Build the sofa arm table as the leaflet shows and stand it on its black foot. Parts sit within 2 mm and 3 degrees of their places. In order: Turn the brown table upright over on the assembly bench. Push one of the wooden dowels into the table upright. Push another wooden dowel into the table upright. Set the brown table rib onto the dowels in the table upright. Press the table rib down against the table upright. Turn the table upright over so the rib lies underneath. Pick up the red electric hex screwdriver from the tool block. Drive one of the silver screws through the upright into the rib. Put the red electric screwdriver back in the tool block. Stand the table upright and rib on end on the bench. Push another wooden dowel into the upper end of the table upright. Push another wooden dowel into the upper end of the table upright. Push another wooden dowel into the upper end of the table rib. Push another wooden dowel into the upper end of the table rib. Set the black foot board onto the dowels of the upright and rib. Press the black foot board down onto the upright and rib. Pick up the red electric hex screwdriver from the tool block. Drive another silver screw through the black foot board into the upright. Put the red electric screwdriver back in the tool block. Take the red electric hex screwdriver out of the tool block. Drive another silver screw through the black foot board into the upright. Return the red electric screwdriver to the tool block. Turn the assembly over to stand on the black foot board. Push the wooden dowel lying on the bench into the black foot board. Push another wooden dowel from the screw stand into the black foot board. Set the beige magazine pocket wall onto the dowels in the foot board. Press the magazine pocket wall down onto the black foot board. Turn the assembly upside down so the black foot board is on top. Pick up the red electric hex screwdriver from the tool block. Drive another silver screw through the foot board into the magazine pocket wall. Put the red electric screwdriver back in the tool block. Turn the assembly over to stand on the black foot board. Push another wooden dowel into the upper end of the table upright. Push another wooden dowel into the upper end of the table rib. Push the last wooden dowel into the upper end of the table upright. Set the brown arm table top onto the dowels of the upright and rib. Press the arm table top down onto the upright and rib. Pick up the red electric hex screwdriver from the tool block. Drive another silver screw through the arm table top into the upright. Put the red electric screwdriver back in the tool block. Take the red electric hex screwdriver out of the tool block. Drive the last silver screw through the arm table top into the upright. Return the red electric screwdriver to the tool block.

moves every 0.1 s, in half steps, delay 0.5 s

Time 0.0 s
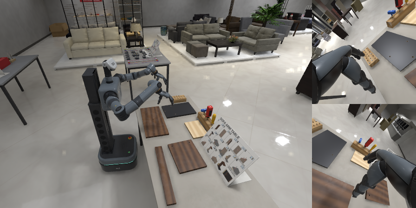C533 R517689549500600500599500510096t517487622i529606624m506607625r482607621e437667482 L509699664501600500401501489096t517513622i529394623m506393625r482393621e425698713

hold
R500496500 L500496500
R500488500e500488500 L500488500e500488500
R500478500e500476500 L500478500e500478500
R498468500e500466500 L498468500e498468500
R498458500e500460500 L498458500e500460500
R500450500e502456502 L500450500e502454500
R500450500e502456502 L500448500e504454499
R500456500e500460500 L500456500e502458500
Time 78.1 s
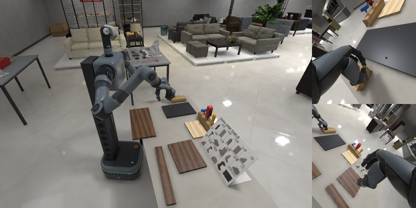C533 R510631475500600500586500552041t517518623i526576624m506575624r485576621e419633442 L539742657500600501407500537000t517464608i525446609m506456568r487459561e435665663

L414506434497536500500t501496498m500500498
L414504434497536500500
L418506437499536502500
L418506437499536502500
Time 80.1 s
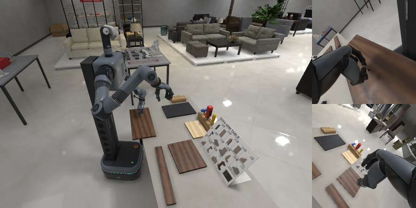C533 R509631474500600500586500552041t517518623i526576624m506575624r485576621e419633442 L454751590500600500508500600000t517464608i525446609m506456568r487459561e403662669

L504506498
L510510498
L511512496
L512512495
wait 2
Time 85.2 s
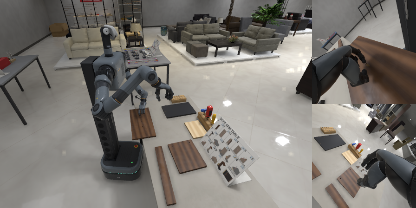C533 R510631475500600500586500552041t517518623i526576624m506575624r485576621e419633442 L458752593499599489508511599011t517471608i526429616m506456575r487460566e407660672

L584496562502462501500
L582496561502464501500
L584496562504464501500e511508493
L584496562504462501500
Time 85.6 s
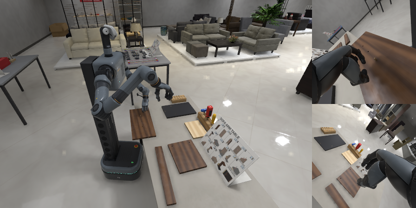C533 R509630475500600500586500552041t517518623i526576624m506575624r485576621e419633442 L470748602500600491489509599006t518470608i525437610m506456575r487460566e407658675

L584496562503462503500
L584494562503464500500
L582496561503464500500
L582496561504462501500
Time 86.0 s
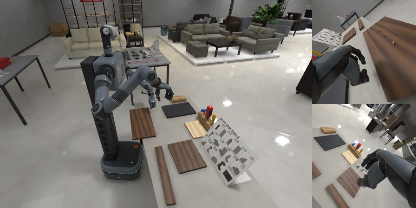C533 R509631475500600500586500552041t517518623i526576624m506575624r485576621e419633442 L488747616501600492461508592006t518469608i525438609m506456575r487460566e410658674

L584494562504462501500
L584494562504464501500
L584496562504464501500
L584496562504462501500
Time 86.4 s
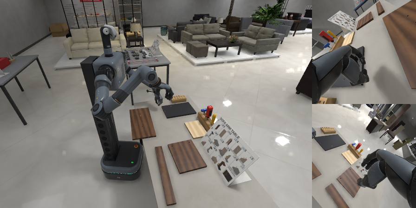C533 R510631475500600500586500552041t517518623i526576624m506575624r485576621e419633442 L504746628502600494440506580006t518469608i525438609m506456575r487460566e414660673

L584494562504462501500
L585494560503464500500
L585494560504464501500
L582496561504464501500
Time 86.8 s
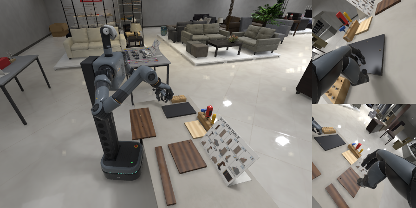C533 R509631475500600500586500552041t517518623i526576624m506575624r485576621e419633442 L523744643501600496420503559006t518469608i525438609m506456575r487460566e422662670

L570506550504470501500
L553516539504476501500
L529514522504486498500
hold
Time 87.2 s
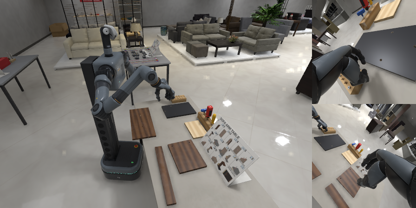C533 R509631475500600500586500552041t517518623i526576624m506575624r485576621e419633442 L541743656501600498406501534006t518469608i525438609m506456575r487460566e434664665

L499500502
hold
hold
hold
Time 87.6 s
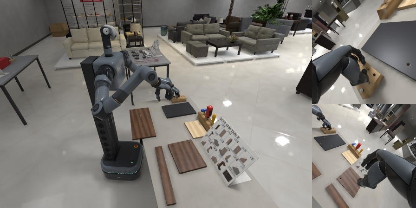C533 R510631475500600500586500552041t517518623i526576624m506575624r485576621e419633442 L555745667500600499401500513006t518469608i525438609m506456575r487460566e451662656

L502514501
L503524503
L504526501
L502524501
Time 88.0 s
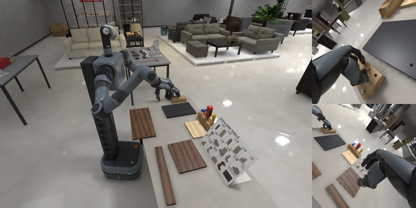C533 R509631475500600500586500552041t517518623i526576624m506575624r485576621e419633442 L555745667501600500401501513006t518469608i525438609m506456575r487460566e451662656

L500518500
L500512500
L496514502
L495516503t499500500
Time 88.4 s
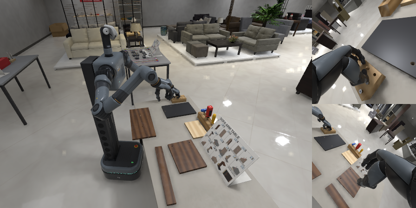C533 R509631475500600500586500552041t517518623i526576624m506575624r485576621e419633442 L556749667500600500401500513006t518469608i525438609m506456575r487460566e455661653

L496512505
Lt500500499i500503499
Lt500495498i499507497m500500497r500500497
Lt500492497i499509496
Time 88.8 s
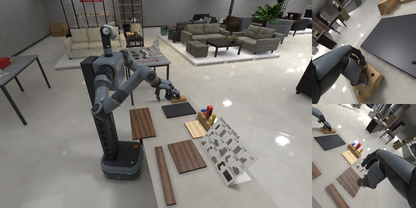C533 R509631474500600500586500552041t517518623i526576624m506575624r485576621e419633442 L556752667501600500401501513005t518469608i525438609m506456575r487460566e458660650

Lt500495499i500504499m500500497r500500497
L497502500t499498500i500502500m500500497r500500497
L497500500t499502501i500498502m500500497r500500497
Lt499501501i500500501m500500497
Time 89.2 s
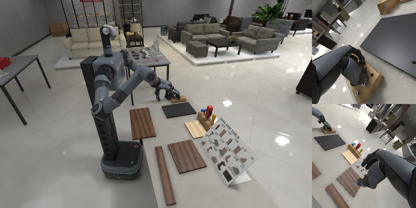C533 R509631474500600500586500551041t517518623i526576624m506575624r485576621e419633442 L556752667501600500401501513002t519467606i525441607m506456574r487460566e459660649

L499500502m500500497r500499497
L497500500t500498500i500502500m500500497
Lt500499500i500502500
Lt500500501r500499500
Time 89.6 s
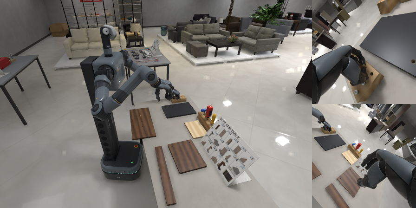C533 R509631474500600500586500552041t517518623i526576624m506575624r485576621e419633442 L556752667500600500401500513000t518464605i525445606m506456570r487460562e459660650

Lt500500501m500500501r500500501
Li500501500r500500502
Lt500499500m500500502
hold
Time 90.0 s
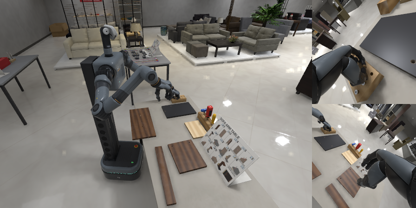C533 R509631475500600500586500552041t517518623i526576624m506575624r485576621e419633442 L556752667500600500401500513000t518464606i525445607m506456567r487459559e457661650

Lt501498500i500502500
Lr500500499
Li500503499m500500499
Lt501497499m500500498r500499498
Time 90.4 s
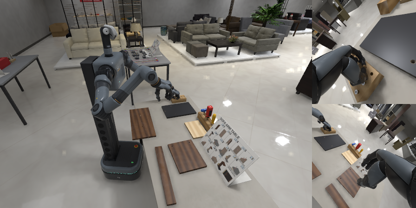C533 R509631475500600500586500552041t517518623i526576624m506575624r485576621e419633442 L556752667500600500401500513000t518464606i525445608m506456567r487459560e457661650

Li500503499
L500500500m500499498
L500496500r500500499
L500494500
